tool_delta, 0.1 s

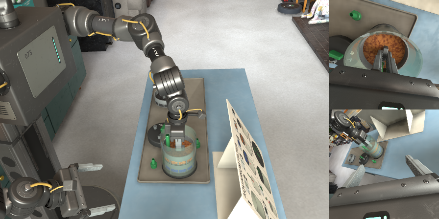R -209 662 537, 72 49 50, 35 37 -86, 110. L 2 794 817, 0 100 0, -8 0 -100, 12. Camera 901, -4 60 80, 100 6 0

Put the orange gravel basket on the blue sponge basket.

R500500500500500500500 L499500501500500500515
